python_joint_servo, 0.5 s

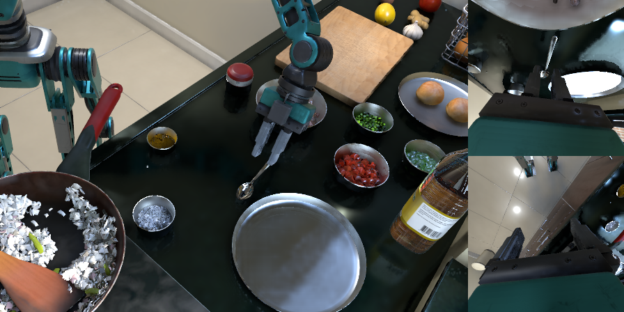R joints 128 15 -93 111 -53 83 -87, 284 11 314, 0 0 -100, 0 100 0, 94. L joints 52 95 -80 78 131 -51 -74, 371 574 56, 39 -30 -87, 61 79 0, 25. Torso joints 242. Camera 897 391 687, -63 14 -76, 9 99 11
right.servo_j([2.240, 0.256, -1.629, 1.944, -0.924, 1.454, -1.510])
right.gripper.move(0.094)
left.servo_j([0.907, 1.655, -1.398, 1.357, 2.290, -0.889, -1.291])
left.gripper.move(0.025)
torso.move(0.242)

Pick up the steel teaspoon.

left.servo_j([0.867, 1.586, -1.440, 1.280, 2.356, -0.833, -1.372])
